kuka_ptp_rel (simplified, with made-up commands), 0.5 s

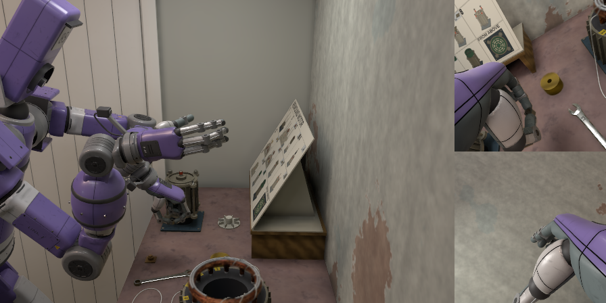R joints 60 -3 15 136 8 -70 79, 545 -237 490, 83 53 18, 52 -85 10, 96, tips 15 -12 123, 21 106 124, 4 106 125, -13 107 122. L joints 98 21 -88 118 38 -100 97, 458 -15 130, 1 0 -100, -99 -11 -1, 2, tips 18 -34 106, 18 -57 108, 7 -44 63, -10 -42 56. Torso joints 449. Base. Camera 525 -1099 747, 7 93 -35, 100 -8 0

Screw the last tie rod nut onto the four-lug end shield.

R: PTP_REL {A1 -0.08, A2 0.00, A3 0.03, A4 -0.02, A5 0.04, A6 0.07, A7 -0.01}
L: PTP_REL {A1 13.08, A2 1.06, A3 -8.23, A4 -8.79, A5 21.39, A6 -9.83, A7 34.66}
L: GRIP(0.0)
L: SET_index({index_x -0.1, index_y 1.2, index_z -0.4})
L: SET_ring({ring_x 0.0, ring_y -1.8, ring_z -1.5})
